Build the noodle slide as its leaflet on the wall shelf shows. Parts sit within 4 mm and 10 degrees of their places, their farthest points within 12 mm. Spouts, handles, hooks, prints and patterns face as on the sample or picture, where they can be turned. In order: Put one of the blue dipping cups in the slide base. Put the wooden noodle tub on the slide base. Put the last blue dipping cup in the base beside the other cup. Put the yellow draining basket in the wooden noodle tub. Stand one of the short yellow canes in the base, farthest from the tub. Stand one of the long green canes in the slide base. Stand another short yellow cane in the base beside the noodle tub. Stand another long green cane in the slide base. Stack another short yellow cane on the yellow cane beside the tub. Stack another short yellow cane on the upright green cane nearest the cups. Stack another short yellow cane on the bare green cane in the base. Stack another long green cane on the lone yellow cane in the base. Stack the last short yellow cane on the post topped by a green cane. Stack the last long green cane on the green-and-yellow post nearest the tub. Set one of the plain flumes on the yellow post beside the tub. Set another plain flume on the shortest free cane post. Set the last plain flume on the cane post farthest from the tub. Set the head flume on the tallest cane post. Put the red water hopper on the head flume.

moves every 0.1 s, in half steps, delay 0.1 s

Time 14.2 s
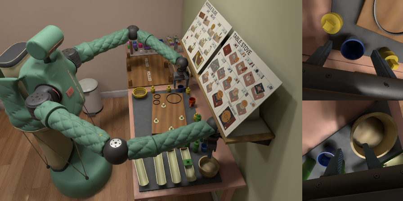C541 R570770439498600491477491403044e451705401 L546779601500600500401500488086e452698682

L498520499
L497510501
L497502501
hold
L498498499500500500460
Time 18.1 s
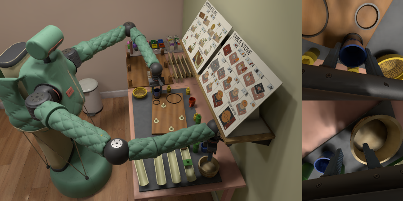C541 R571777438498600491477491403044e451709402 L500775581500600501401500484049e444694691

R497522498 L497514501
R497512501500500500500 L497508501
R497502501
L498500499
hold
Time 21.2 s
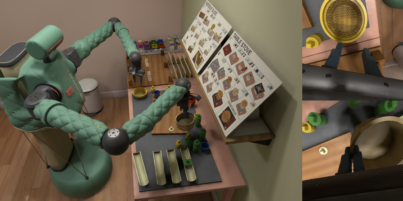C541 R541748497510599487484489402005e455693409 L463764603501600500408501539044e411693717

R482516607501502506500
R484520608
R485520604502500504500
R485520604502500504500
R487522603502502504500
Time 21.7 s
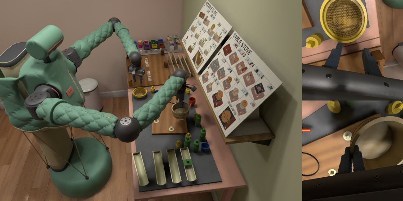C541 R538754526506599488484489402005e465696429 L463764603501600500408501539044e411693716

R487524603502502504500
R488526606502502504500
R487524603
R488526606501500503500
R489526601502500504500
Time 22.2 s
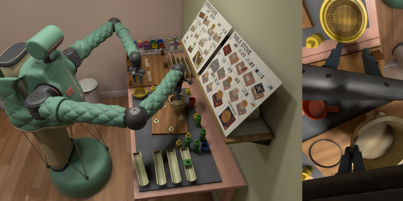C541 R535761554502599489483490402005e472701452 L463764603501600500408501539044e411693716

R489528601502502504500
R491528598
R489526590502502501500
R491520574
R493514553502500501500
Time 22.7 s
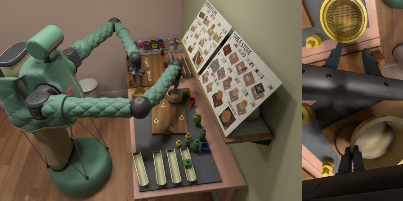C541 R533769579499600490481490402005e474707474 L463764603501600500408501539044e411693716

R496506534
R498502518
hold
hold
hold
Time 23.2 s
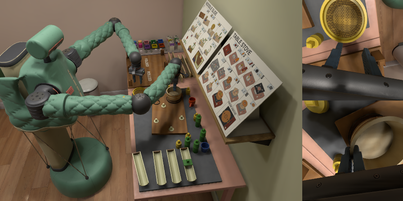C541 R533771586498600491482491402005e474708479 L463764603501600500408501539044e411693716

hold
hold
hold
R498496496
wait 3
R498504499
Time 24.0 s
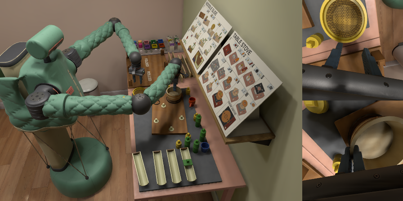C541 R533771586498600491482491402005e474708479 L463764603501600500408501539044e411693716

R500514500
R498520499
R499520497
R499516497
R498510499502500501523
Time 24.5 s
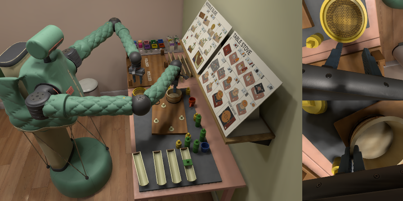C541 R533777586498600491482490402005e474710479 L463764603501600500408501539044e411693716

hold
hold
hold
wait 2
R497494498
R498484499
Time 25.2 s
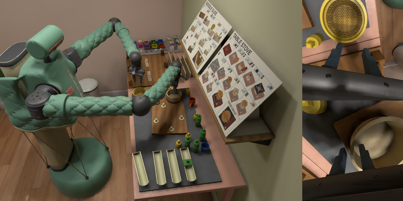C541 R533777586498600491482491402028e474711479 L463764603501600500408501539044e411693716

R500474500
R499462502
R498456499
R497454486499502497500
R498456467
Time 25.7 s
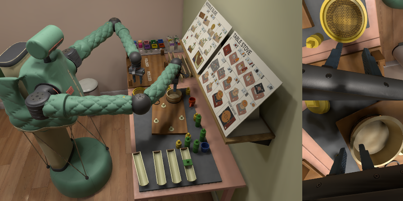C541 R533769586498600491482491402028e474706478 L463764603501600500408501539044e411693716

R501456438501502496500
R504458413501504496500
R505464397501506496500
R505468394501504496500
R505472390501504496500
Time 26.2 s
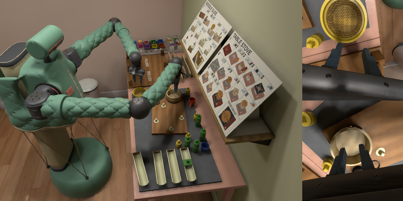C541 R534760567502600491478492403028e473701457 L463764603501600500408501539044e411693716

R507476388499504497500
R507482391499504497500
R509482388498504496540
R509484388498504496540
R509486388499506497540
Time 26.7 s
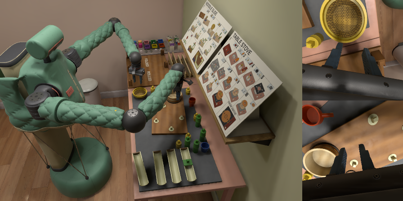C541 R537755538505599491474492404029e466698432 L463764603501600500408501539044e411693716

R512490387501506496531
R512490387e469498428
R513492390499504497500
R514494388498504496500
R517498388498504496500
